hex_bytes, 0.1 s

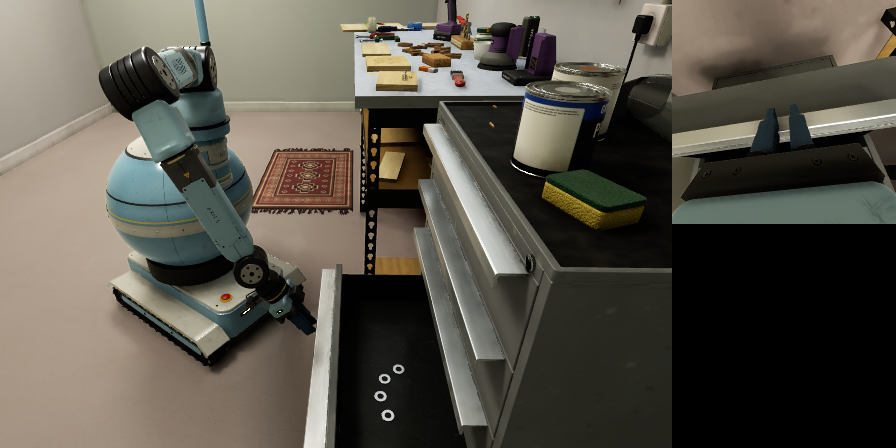R -77 760 790, 57 82 -2, 3 0 100, 19. Camera 879, -1 51 86, 100 1 0

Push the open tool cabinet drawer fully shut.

70F7F389D800800800CCA
